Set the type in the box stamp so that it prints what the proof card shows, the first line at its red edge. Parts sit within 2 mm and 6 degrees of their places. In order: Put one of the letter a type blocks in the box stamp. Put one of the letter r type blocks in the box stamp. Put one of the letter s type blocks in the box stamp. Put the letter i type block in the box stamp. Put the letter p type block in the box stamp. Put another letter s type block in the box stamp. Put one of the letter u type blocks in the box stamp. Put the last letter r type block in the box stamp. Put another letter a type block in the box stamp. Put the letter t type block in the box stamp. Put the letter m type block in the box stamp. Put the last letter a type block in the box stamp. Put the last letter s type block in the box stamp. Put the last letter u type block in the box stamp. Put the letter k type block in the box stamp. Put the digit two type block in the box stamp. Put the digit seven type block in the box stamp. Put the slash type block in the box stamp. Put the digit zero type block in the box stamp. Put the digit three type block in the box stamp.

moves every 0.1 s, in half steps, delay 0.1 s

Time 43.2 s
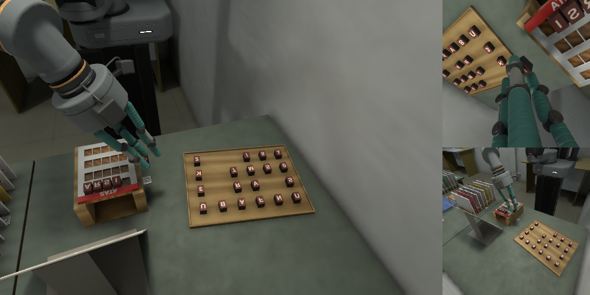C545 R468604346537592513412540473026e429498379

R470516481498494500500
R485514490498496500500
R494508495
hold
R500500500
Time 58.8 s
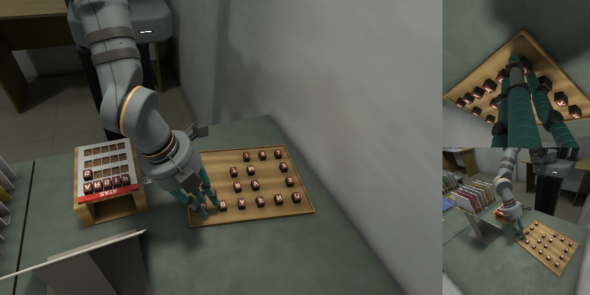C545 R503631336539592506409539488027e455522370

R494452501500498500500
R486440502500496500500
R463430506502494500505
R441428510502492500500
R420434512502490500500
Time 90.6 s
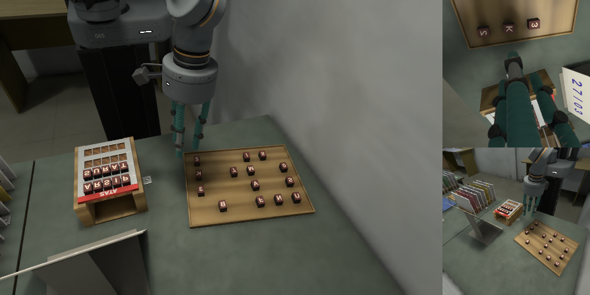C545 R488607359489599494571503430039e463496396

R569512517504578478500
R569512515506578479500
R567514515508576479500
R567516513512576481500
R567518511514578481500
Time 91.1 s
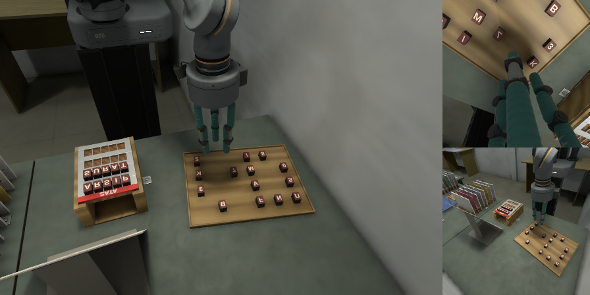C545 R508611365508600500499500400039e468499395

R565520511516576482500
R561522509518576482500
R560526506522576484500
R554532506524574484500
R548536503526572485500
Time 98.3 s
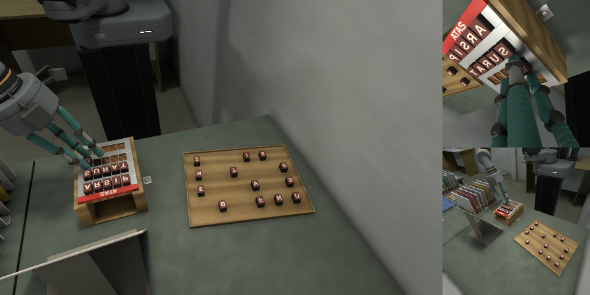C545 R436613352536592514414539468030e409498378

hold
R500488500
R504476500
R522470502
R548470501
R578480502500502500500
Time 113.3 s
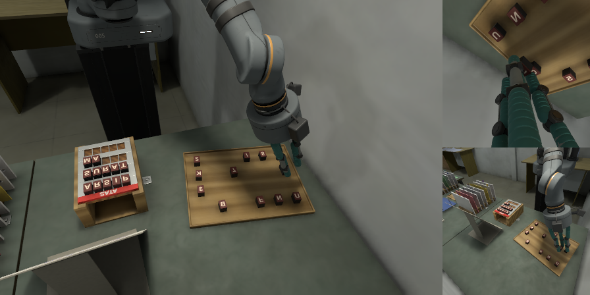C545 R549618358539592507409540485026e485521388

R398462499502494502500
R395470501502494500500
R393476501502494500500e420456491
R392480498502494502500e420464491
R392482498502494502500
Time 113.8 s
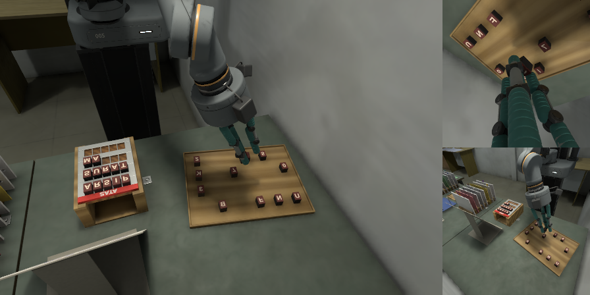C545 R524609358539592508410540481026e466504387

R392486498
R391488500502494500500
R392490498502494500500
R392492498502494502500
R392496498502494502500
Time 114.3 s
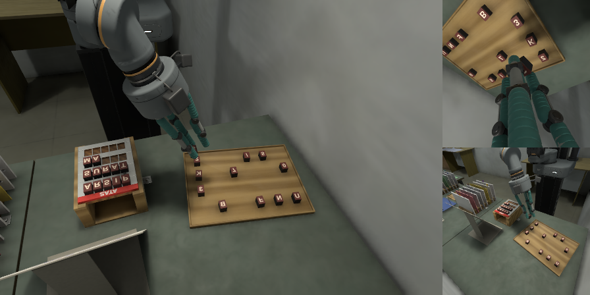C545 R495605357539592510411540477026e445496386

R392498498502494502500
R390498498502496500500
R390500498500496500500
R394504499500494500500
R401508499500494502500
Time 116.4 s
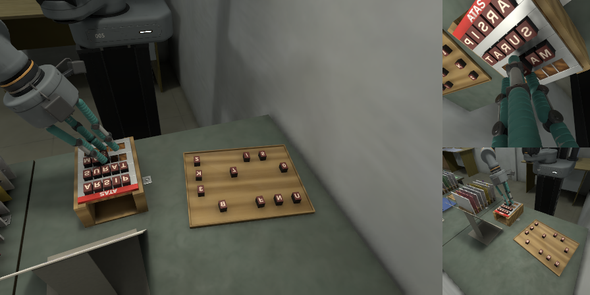C545 R445610355537592514414539468026e413496381

R500512500
R500512500
R500508500
hold
hold
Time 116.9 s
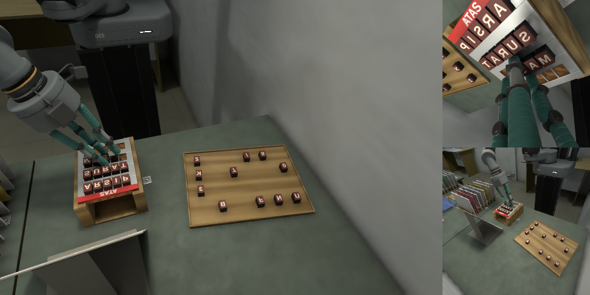C545 R445613355537592514414539469026e413497379

R500502500500500500510
R500502500500500500504
R500500500
hold
hold
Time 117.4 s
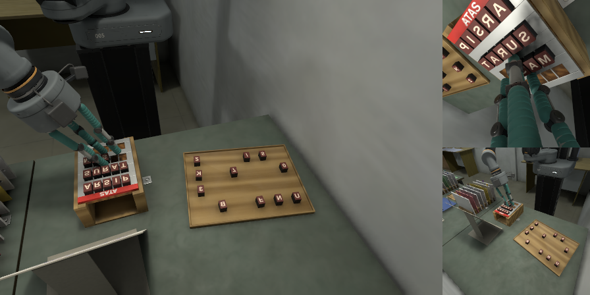C545 R445613355537592513414539468030e413497379

hold
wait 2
R500488500
R504474500
R524470499500502500500
R551472495500504500500
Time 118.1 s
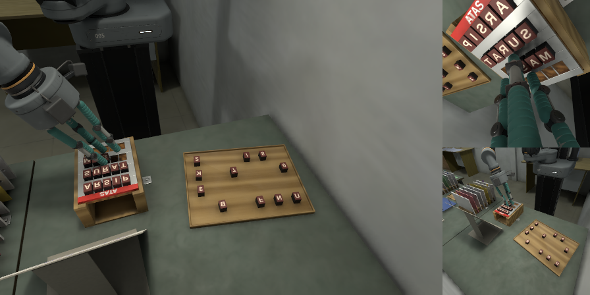C545 R445610355537592513414539468031e413496381

R581480493500506500500
R601488493500508498508
R608496491500510498500
R608498489500510498500
R608500489500510498500
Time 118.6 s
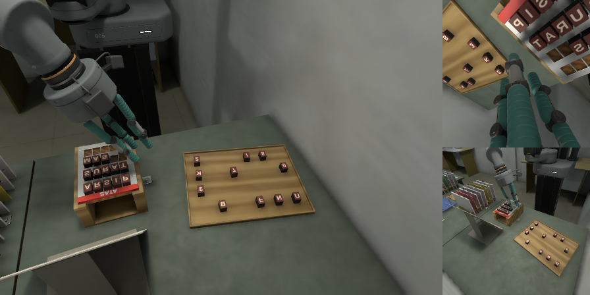C545 R466606353538592511412540474036e426494383

R608502491498508498500
R610504492498508498500
R608506491498510498500
R608510489498510498500
R608510489498510496500
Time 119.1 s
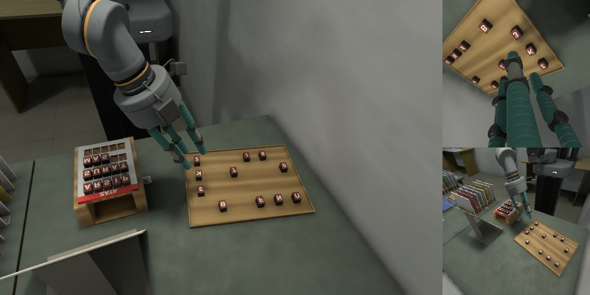C545 R493606352539592509411540481039e445499383

R608512489498510496500
R606514489498510498500
R606516489498508498500
R606518489498510496500
R604522489498510496500
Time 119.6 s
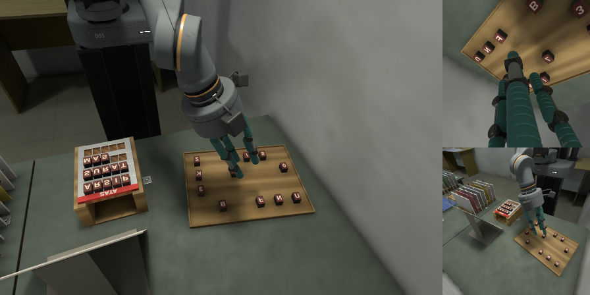C545 R525610350541591505410542489039e465508383

R602528489498510496500
R598534488498510496500
R592538490498510498500
R573540492498510498500
R551540491498508496500
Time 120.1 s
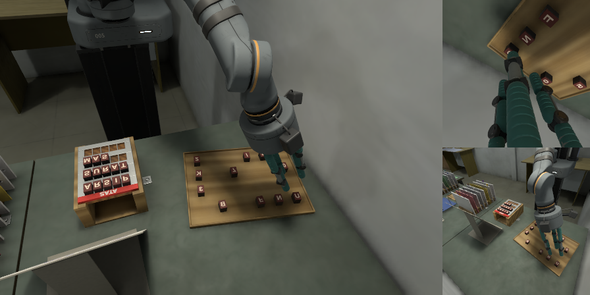C545 R551618348543590502410543497039e483525385

R525534491498508496500
R509524493
R502512496498504498500
hold
hold
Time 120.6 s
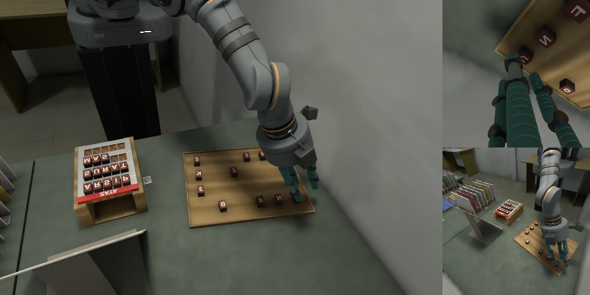C545 R559626347545589499411545502039e488534385

R498500498
hold
hold
R500514496
R501526494502498498500
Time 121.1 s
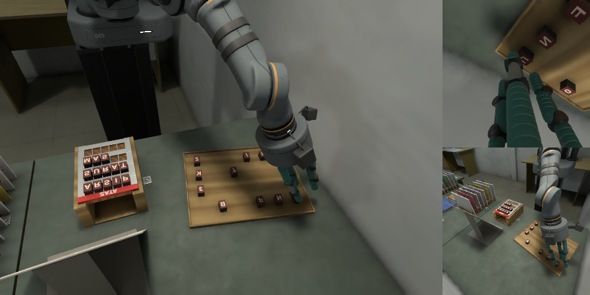C545 R559626347545589499411545502039e488534385

R500528496
R498518496
hold
hold
R500500500
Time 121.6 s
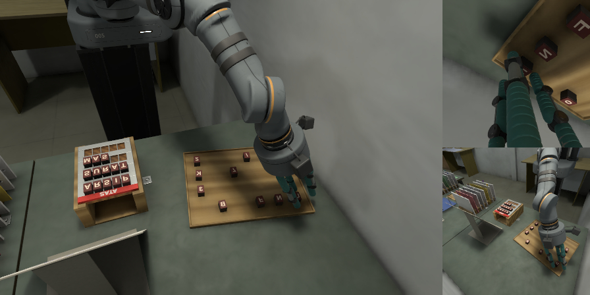C545 R559631346546589500411546502039e488539384

R500502500500500500486
hold
hold
hold
hold
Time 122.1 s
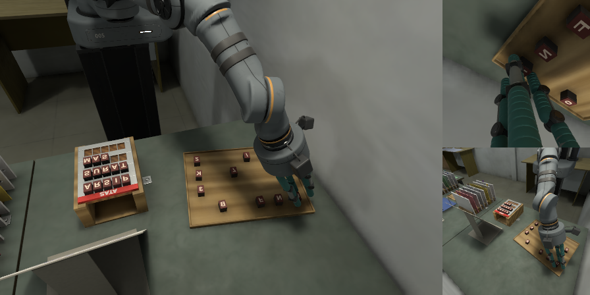C545 R559631346546589500411546502030e488539384

hold
hold
R500500500500500500507
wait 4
R500488500500500500504
R500476500
R494460501
R483452504500498502500
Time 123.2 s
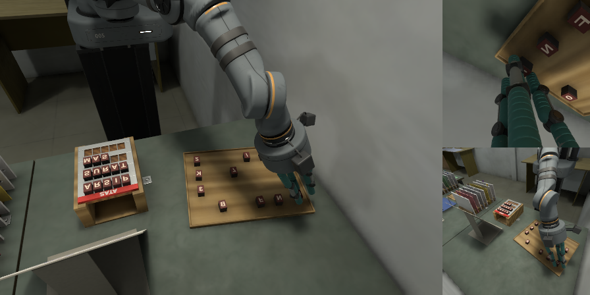C545 R559629346546589500411546502028e487537384

R461446506493488505500
R441446510489476509500
R426454512483464512500
R420464515478450518500
R418472517475438523500
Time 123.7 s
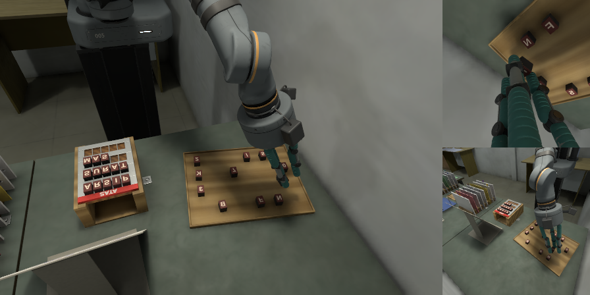C545 R545615348541591498411539479028e480519386

R414476517475428525500
R412482517475424527500
R408486516479422528500
R408488514483420528500
R406488514485420529500
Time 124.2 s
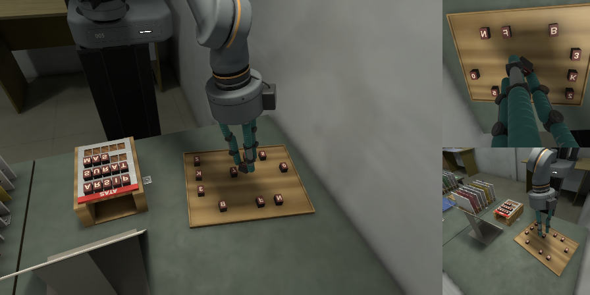C545 R524609352524597497435513425028e471506390

R404490514487420529500
R404492512491420527500
R404494510495420528500
R405494508499418530500
R405494508501418530500
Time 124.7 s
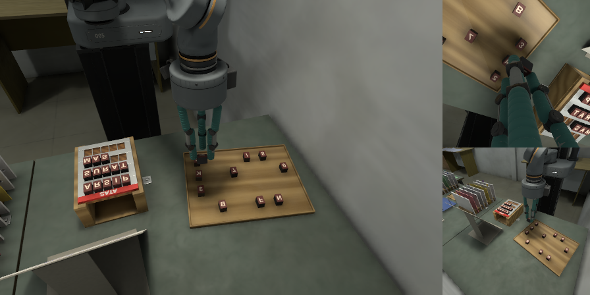C545 R496606354501600495510495401028e462499393

R405494508505420529500
R405496506509420529500
R403498506511420529500
R405498504513422530500
R409500504517422530500
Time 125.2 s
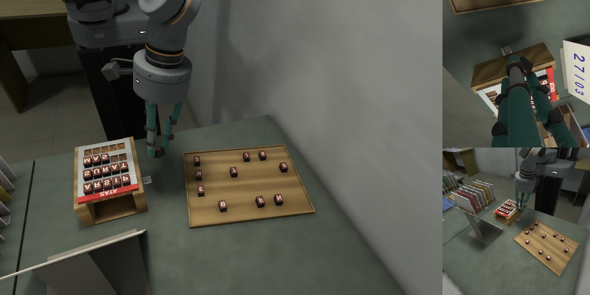C545 R471605356480598493575511434028e455495394

R411502502521422530500
R417506501523426531500
R432508499523436527500
R446510498522446522500
R466512500516460518500
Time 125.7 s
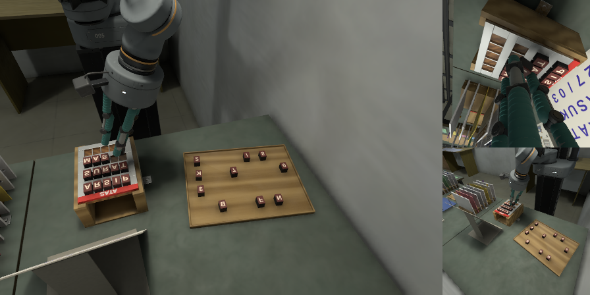C545 R450606356461592492592539497028e452495393

R482512500511472513500
R496508500505486507500
hold
hold
hold
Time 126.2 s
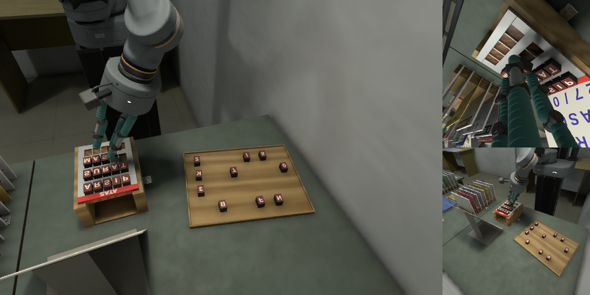C545 R446608356455589491588546516028e454497391

R500502500500500500500
R500506500
R500510500
R500512500
R500512500
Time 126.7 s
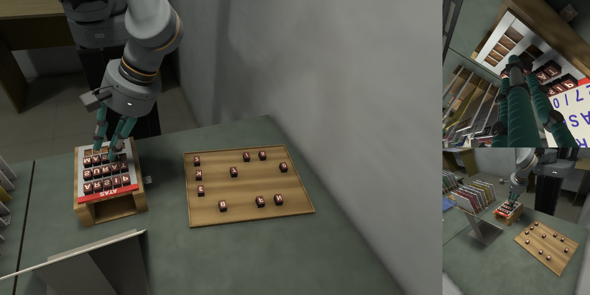C545 R446609356455589491588546516028e454498390

R500512500
R500512500
R502512498
R502510500
R500506500
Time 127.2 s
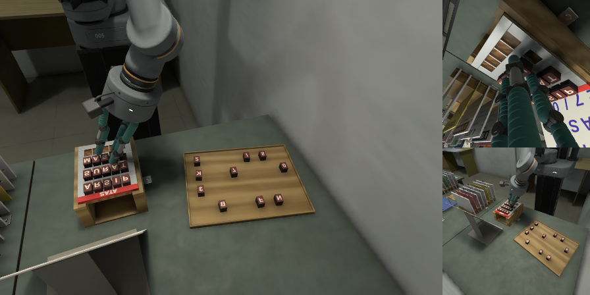C545 R446612355455589491588546516028e455500389

hold
hold
R500500500500500500510
R500500500500500500504
hold
R500500500
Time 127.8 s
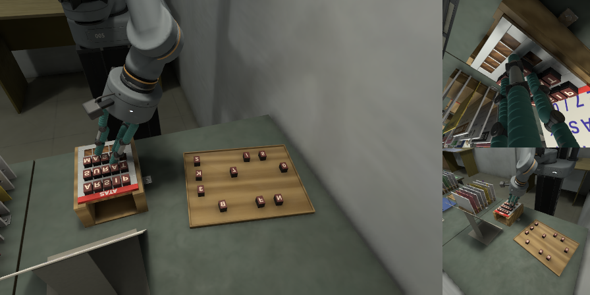C545 R446613356455589491588545515030e456500389

hold
hold
hold
hold
R500496500
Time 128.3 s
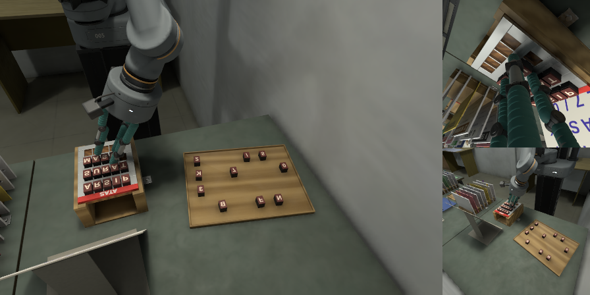C545 R446613356455589491588545515031e456500389

R500488500
R502480500
R504474500500502500500
R518474502496510496500
R530478505491522491506
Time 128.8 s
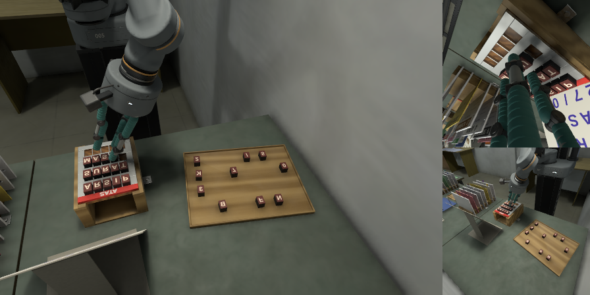C545 R447608356456589492588545514032e455498390

R540486506485536486500
R543492509482548484500
R545498509478560480500
R545502511477570475500
R547506511479574474500
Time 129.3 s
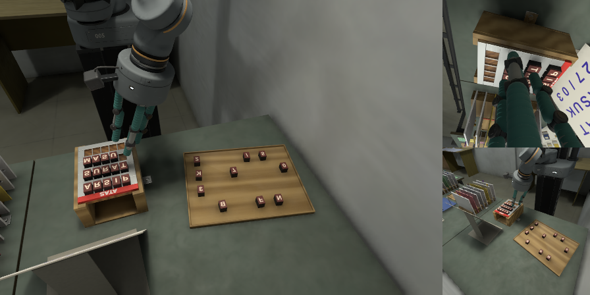C545 R457605358465593493591532476038e454495394

R547506509483574474500
R549508509487576474500
R549510509489576475500
R549512507491576475500
R550512505493576475500
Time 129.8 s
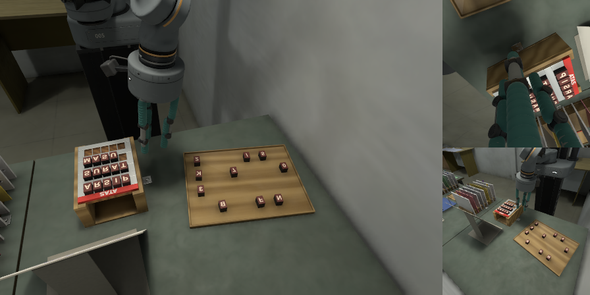C545 R471608361485599496551504414038e454493395

R550514505497578475500
R548516505501578476500
R548518503503576476500
R548518501505576476500
R546520501509578477500
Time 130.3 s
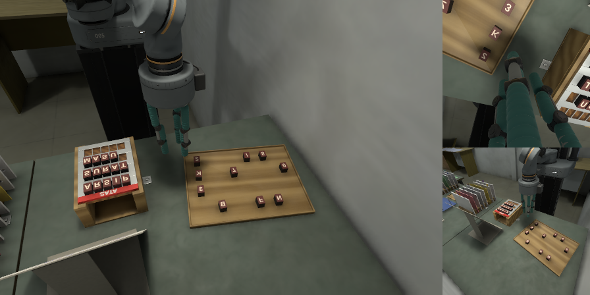C545 R484612362505600498481499402038e454494394

R542524501513576477500
R538526498515576477500
R535528496516576478500
R529532495520576478500
R523534496522572478500
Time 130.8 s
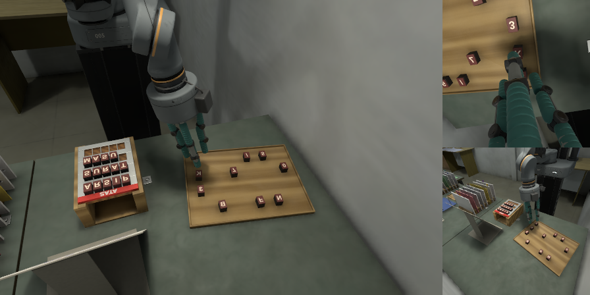C545 R495619363523597501423519440038e456499389

R513530493522564480500
R507524493520552484500
R503516494515538488500
R500510498511526491500e477518491
R500504500505514494500e484510498
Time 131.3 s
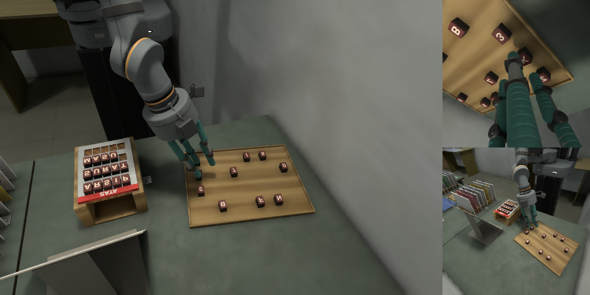C545 R498626361537593503408537488038e452506382

hold
R502500500
hold
R500504500
R500514498502498498500
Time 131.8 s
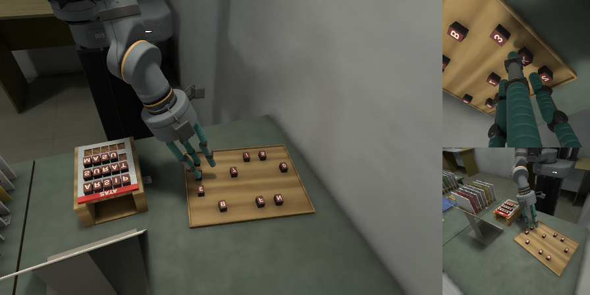C545 R498626361539592503408539492038e451507382

R500524496
R500524496
R500516498
R500508500
hold
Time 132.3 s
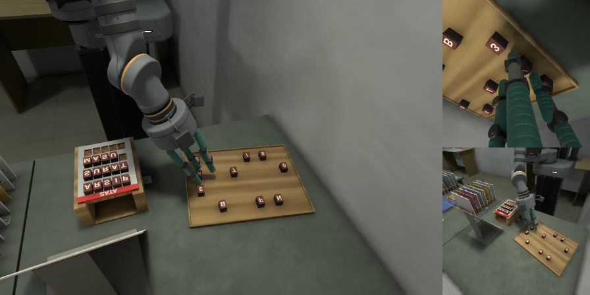C545 R498631361539592504408539492038e451511380

hold
R500500500500500500487
hold
hold
hold
hold
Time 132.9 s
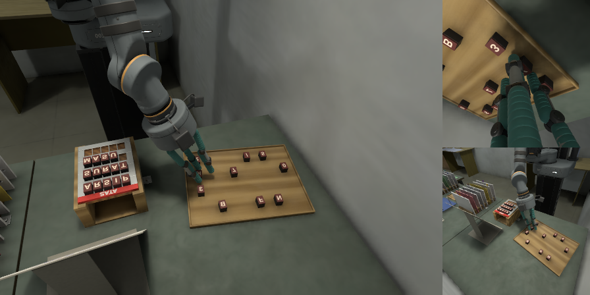C545 R498631361539592504408539492027e451512380

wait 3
R500494500500500500495
R500488500
R500482500
R500476500500498500500
R498468502496488502505
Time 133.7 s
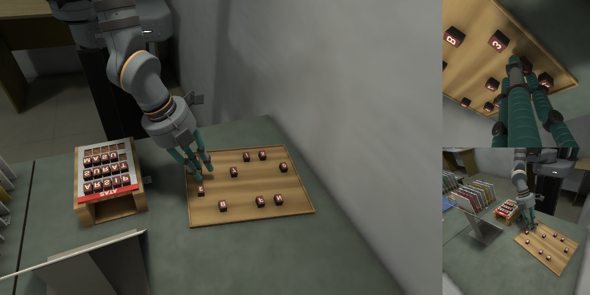C545 R498629361539592504409540492027e451510380

R494464503489478505500
R489464505485464508500
R483466504481454512500
R479468504476442514500
R473470505474432515500
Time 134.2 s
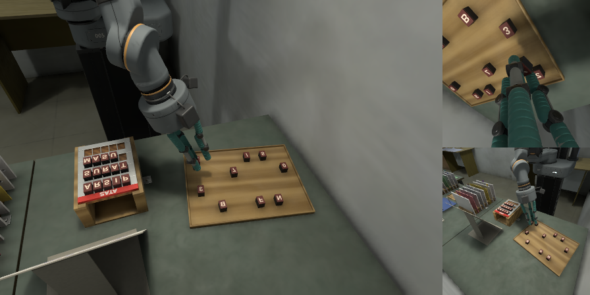C545 R496620361535594503411534470026e450501385

R469474507476428518500
R465476504478428520500
R464480502480426520500
R462482502484424520500
R460484502486426521500
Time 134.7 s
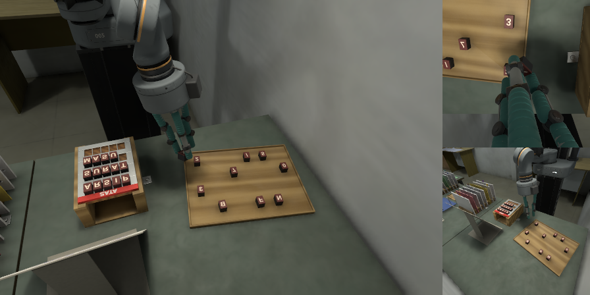C545 R487612362520598499451509413026e449494392

R458484499488426521500
R456486499490424521500
R456486499492424521500
R454488497493424523500
R454490495495426524500
